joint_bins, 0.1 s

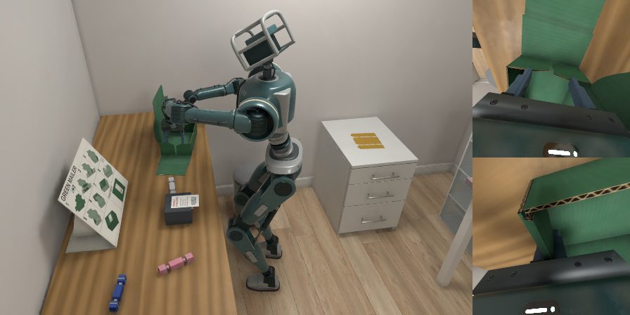R joints 45 46 -54 94 52 -77 32, 524 -263 29, 30 4 -95, -11 99 0, 9. L joints 93 3 -111 71 100 -70 -17, 492 -30 90, 1 -1 -100, 99 12 1, 73. Torso joints 384. Base. Camera -90 1559 1119, 13 -81 -56, -99 -16 -1

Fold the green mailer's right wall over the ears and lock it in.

127 128 128 127 127 130 128 16 128 128 128 128 128 128 128 173 128 128 128 128
